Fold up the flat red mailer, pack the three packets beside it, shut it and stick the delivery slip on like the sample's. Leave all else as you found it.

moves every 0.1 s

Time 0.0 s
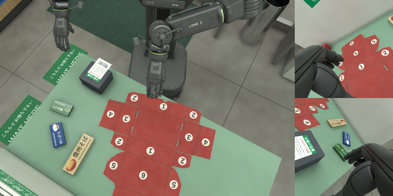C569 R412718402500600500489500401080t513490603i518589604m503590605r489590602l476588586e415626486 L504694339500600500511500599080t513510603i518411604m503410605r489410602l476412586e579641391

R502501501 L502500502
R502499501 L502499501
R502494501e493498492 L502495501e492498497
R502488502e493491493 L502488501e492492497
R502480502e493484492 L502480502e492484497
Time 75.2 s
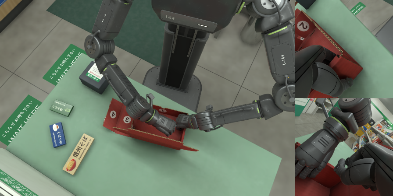C569 R526740308528595487587469462000t529554586i514538548m504533553r492532549l481532546e452696381 L545764320518598492590480460004t515467603i521449605m503451604r489454601l477452592e617674323

Ri500499499
Ri501500500
Li498517493
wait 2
Ri498500499
Rt499493507i499495511m500500506r500499502
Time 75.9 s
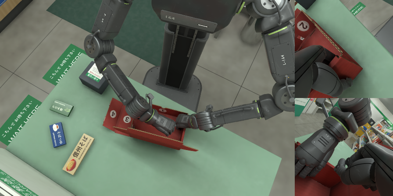C569 R525740308528595487587469462000t529555586i514538548m504533553r492532549l481532546e451695382 L545764320518598492590480460004t514467603i518449605m503451604r489453601l477452592e617674323

Rt496475518i501499535m500504527r500495513l501497507
Rt492449519i503524551m499523545r499512543l501500527
Rt488447511i505555542m499549541r498541551l498523543
Rt489459500m499546523r498557536l493555533
Rt491478496i496532502r499548511l493551514
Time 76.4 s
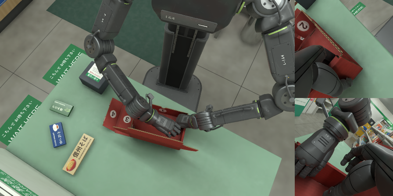C569 R525740308528595487587469462064t518499606i518578603m503574605r490564603l478552591e451696382 L545764320518598492590480460004t514467603i518449605m503451604r489453601l477452592e617674323

Ri498509500m500516500l498535495
Rt497496499r500510498
Rl501506497
Rr500502500l500503499 Lt499475486i498518492r501503499
Ri501499501l500501500
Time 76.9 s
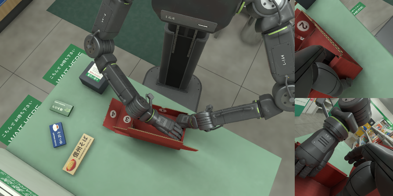C569 R525740308528595487587469462080t512489603i516587603m503589605r490590602l476588586e451696382 L545764320518598492590480460004t514467602i518449605m503451604r489453601l477452592e617674323

hold
R499499502t500503501i501494502m500497500r500497500l500498501 Lt499481491i501516494m501505498
R491496506500497502500t500508501i501486501m500492500r500491500l500494503 L500499501t500493497i501505498m500502499r500501500
R481492512499495504500t500511501i500485501m500488500r500488500l501492504 L500498501t501500500i501499500m500499500r500499500l500499500
R471487518497491508500t500512500i500488500m500488500r500489500 L500497501t500501500i500499500l500498500
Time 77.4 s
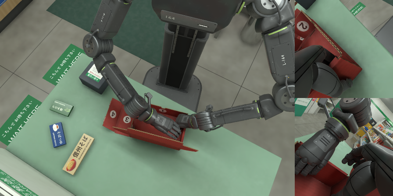C569 R523739309527596488589471464069t513497605i518575605m503582605r490582602l476582589e449695382 L545764320518598492590480460006t514468603i516448605m503450605r489453602l477452592e617674323

R466483522495488510500t500511500i500488500m500488500r500488500l501493503 L500497501t500501500i500498500m500498500r500498500l500497500
R462481524494485513500t500512500i500488500m500488500r500488500l500490502 L500496501t500502500i500498500m500498500r500497500l500497500
R459481525492484514500t500513500i500489500m500488500r500488500l500489501 L500494501500499501500t500507500i500495500m500494500r500492500l500493500
R456482526491484515500t500512500i500495500m500488500r500488500l500488500 L501487502502491506500t499515501i500490500m500489500r500489500l500489501
R453484527490485515500t500510500i500497500m500495500r500495500l500489500 L502477502503484511500t499518501i501486500m500486501r500485501l500485501
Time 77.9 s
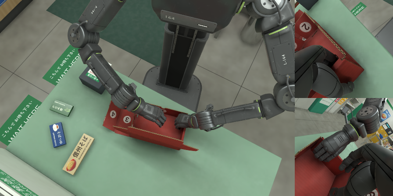C569 R507732318513598482597484484033t512515605i518559605m503563606r490563602l477567592e436687388 L545762320517598493591481462021t513476603i516442605m503443605r489445602l477444592e618673323

R451487526490488513500t500503500m500495500r500495500l500495500 L502464502502484512500t499520501i501483500m500484501r500483501l499483500
R448490524491491510500t500503500l500496500 L502453502500490509500t500519501i501482500m500482501r500480500l499480497
R443497523494495505500t501505499i500496499m500496499 L496447500499494504500t500517500i501486500m500483500r500481500l500483495
R436504521497499499500t500501500i500500499m500499500 L489449498499493501500i501491500
R428515521502502492500i500501500 L474465494500486500500
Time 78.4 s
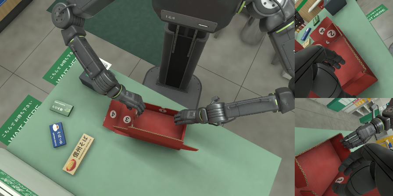C569 R484729328504596472600495497022t513522604i518556605m503557605r490558602l477560592e423675401 L544744321507600496597492478072t513503605i518417606m503418606r489417603l477419589e629667326

R423522520505505486500t500499500 L460483491501479501500t500502500
R428527518508507481500 L448498488503473502500
R439530515510509478500 L445507487503470504500
R455532511511510477500 L456514490503474505500
R469533508511510478500 L473522495502481505500
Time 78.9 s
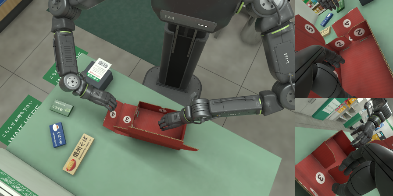C569 R457740334527595481594471485024t513521604i518558605m503558605r490558602l477560592e421674410 L525742316505600501599495512076t513505605i518416606m503416606r489416603l478419589e617676324

R481532505509508482500 L489536498500486505500
R490530503506505486500t500502500i500498500m500498500r500498500l500498500 L497548500499488504500e490527518
R499526502503503491500t500506499i500497499m500498499 L501553501498490503500
R506523500501501495500t500501500i500498500m500498500 L502551502497493502500
R512519498t500507498i500497499m500498499 L501541502498496501500
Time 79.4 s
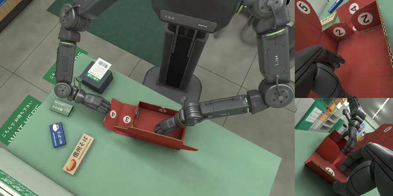C569 R453752336544589486585454475018t513525604i518555605m503556605r490556602l477558592e428684404 L522759315500600502596500529076t513505605i518416606m503416606r489416603l478419589e612686331

R515516497500500499500t501514496i500493499m500496499 L501531502
R516512497t500501500i500499500m500499500 L501521501499499500500
R514509497t500504500i500498500m500498500r500494500l500494500 L501514501
R511505498t499495503i500500501m500497501l500495500 L503512501
R507502497t500499502i500498501m500496501r500494500l500495500 L503512501i500500499
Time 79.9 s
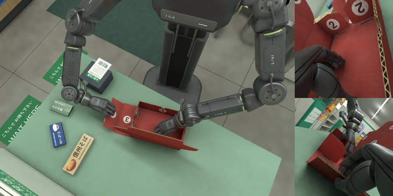C569 R458757335545588486585453475009t513530603i518552605m503553605r490552602l477554592e432687401 L521766315498600499595502530076t512506604i518416606m503418604r489416603l478419589e610690334

R504499498t500500501i500497500m500496500r500494500l500495500 Lm501498501
R503498498t500504500i500495500m500495500r500494500l500495500 Lm501497501
Rt500505500i500495500m500494500r500494500l500495500 Li499500500m501496502
Rt500499500i500496500m500495500r500495500l500495500e497497499 Lt501497500
Rt500498500i500495500m500495500l500496500 Lt501497501m501495503
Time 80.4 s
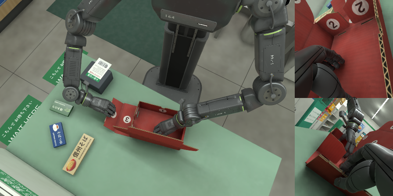C569 R459757334545588486585453475002t513531605i518546605m503545606r490544603l476546592e432687402 L521766315499600499595501531077t512507604i517416605m503419604r489416603l478419589e610690334

Rt500507498i500498499m500498499r500498499l500495500
Rt502520493i499493496m500496497r500496498 Lt501496501m501494502
Rt503529487i499489494m501494496r501495498 Lm500494502
Rt504529486i499488494m501492496r501494497 Li501500500l499498499
Rl501498499 Lm500493502
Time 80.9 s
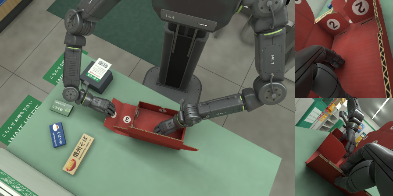C569 R460757334545588486585453476000t513533604i517543604m504544605r489543603l476542592e432687401 L521766315498600499595502531076t513506604i517417605m504418605r489416603l477418589e610690334

hold
R500499499 Lt501496501m500493502
Lm500493502
Rt504528485 Lm500492501
R501497499t505533481i502486493m500492495 Lm500492501
R503491498501501501500r501494497
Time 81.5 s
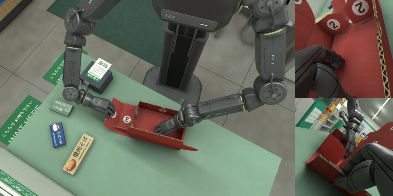C569 R460756334545588486585453476000t512533604i515542604m503543605r489543602l476542592e432687401 L521766315498600499595502531075t513505604i518417605m504417605r489416603l477418589e610690334

R506483497501501503500t505533480i501485492m501491495 Lm500492501
R509476496502501504500m502492495
R514471495502501506500r502493497 Lm500491501
R520468494503501509500i499487493
R527467492504501512500
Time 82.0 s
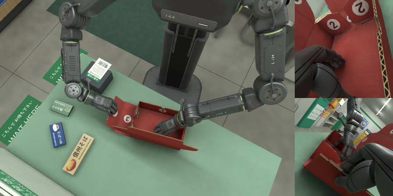C569 R464747333538592488588460475000t513533604i518542604m503543604r489543603l476543592e426681405 L521766315498600499595502531075t513505604i518417605m504417605r489416603l477418589e610690334

R534467490505501514500 Lt500496501
R540471488505501515500 Lm500490500
R544476488505501515500
R546482487505501513500e501495474
R548488486504502510500e507501470 Lm499490500
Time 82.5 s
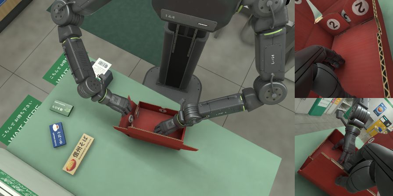C569 R479737329517598494595482473000t512533604i517542604m503543604r489543603l476545593e423676400 L521766315498600499595502531075t512505605i518417605m504417605r489416603l477418589e610690334

R539494488503501507500t502518493i500493497m500496498r501496498l501497499
Rt501500500i500499500m500499500r500499500l500499500 Lm499489500
R507498497t500499500i500501500m500501500r500501500l500500499
R497497500499501499500t500499500i500502500m500502500r500502500l500501499
R490490502500500496500t500503499i500501500m500501500r500501500l500499500 Lt501497500
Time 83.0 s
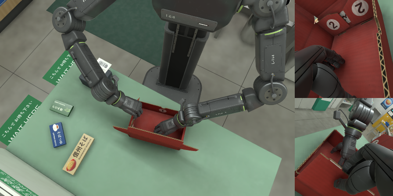C569 R488735327510599497596489472003t512528605i517543604m503544605r490544603l476547593e425676394 L521766315498600499595502531075t512505605i518417605m503417605r489416603l477418589e610690334

R486479502501499493500t500503499i500501500m500501500r500501500l500499500
R480473505503497490500t500497499i500507500m500507500r500507500l500506499 Lm500489500
R473477508505497487500t500490499i500515501m500511500r500514499l500515499 Lt501497501
R460491517505499484500t500485500i500519501m500516500r500518500l501516500
R446507530503503480500t500483500i501520501m500517500r500518499l500517500
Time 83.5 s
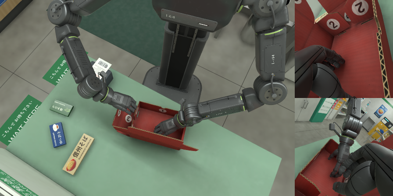C569 R480727330524597501594477474023t512521604i517558605m503555605r489558603l476559592e421672399 L521766315498600499595502531075t513505604i518417605m504417605r489416603l477418589e610690334

R441521538498506479500t500487500m500515500r500512500l500511500
R447531537494507482500r500508499l501507499 Lm499489500
R462539528491506487500l501505499
R479547515489502490500
R492550506490498493500e520531494 Lm500488500
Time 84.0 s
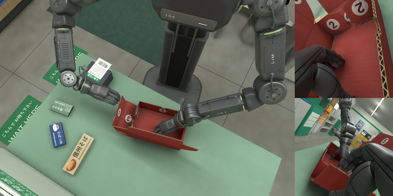C569 R461738343546588492583453471050t512508604i518570605m503570605r489571602l477572592e421674413 L521766315498600499595502531075t512504605i518417605m503417605r489416603l477418589e610690334

R500547501491496494500e522532485 Lt502498500
R510535497494496495500e519525485
R523520494e514517490
R533505491
R538493489
